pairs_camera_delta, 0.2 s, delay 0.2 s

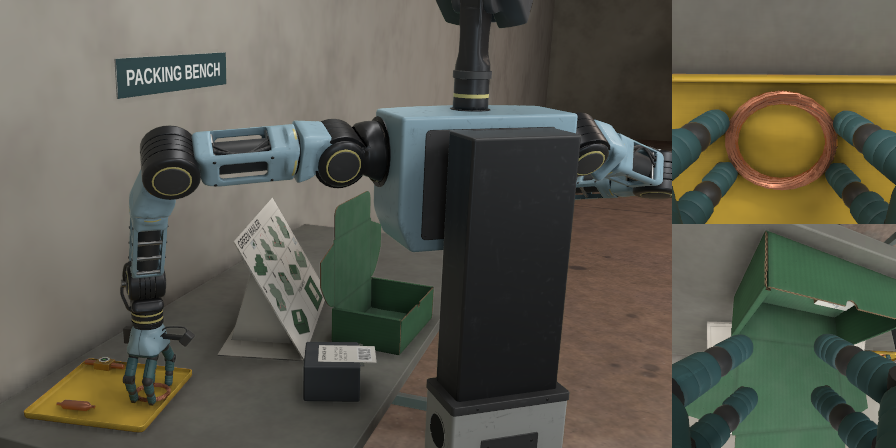R 310 56 1828, -75 65 13, 4 24 -97, 35, tips 19 -26 131, 19 26 131, -19 25 131, -19 -25 131. L -362 321 1469, -2 97 26, -20 25 -95, 60, tips 19 37 131, 19 -40 131, -19 -38 131, -19 35 131. Base. Camera 1493, 2 -97 -26

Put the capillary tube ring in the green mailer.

R: position x=+0 y=+0 z=+0 grip=+1 thumb thumb_x=+0 thumb_y=+0 thumb_z=-1 index index_x=+0 index_y=+0 index_z=+0 middle middle_x=+0 middle_y=+0 middle_z=-1 ring ring_x=+0 ring_y=+0 ring_z=+0 | L: position x=+0 y=-8 z=-2 rotation rx=+0.0 ry=+0.1 rz=+0.0 grip=-17 thumb thumb_x=+0 thumb_y=-9 thumb_z=-1 index index_x=+0 index_y=+15 index_z=-1 middle middle_x=+0 middle_y=+16 middle_z=-2 ring ring_x=+0 ring_y=-14 ring_z=-2 | base forward=+0 left=+0 turn_left=+0.0
